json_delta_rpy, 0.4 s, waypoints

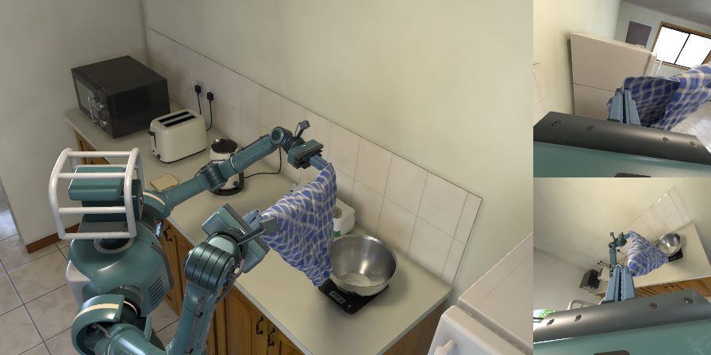R 383 -259 741, 36 89 -29, 67 -46 -58, 2. L 628 232 522, 60 -79 -8, -80 -60 -1, 2. Camera 351 -957 1321, 6 82 -57, 100 -6 2

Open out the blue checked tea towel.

{"right": {"position": {"x": 27.9, "y": 3.7, "z": -92.4}, "rotation": {"roll": -20.5, "pitch": -18.2, "yaw": 8.4}, "grip": 0.00}, "left": {"position": {"x": -75.2, "y": 84.5, "z": 56.5}, "rotation": {"roll": 9.1, "pitch": 7.2, "yaw": -0.3}, "grip": 0.00}}
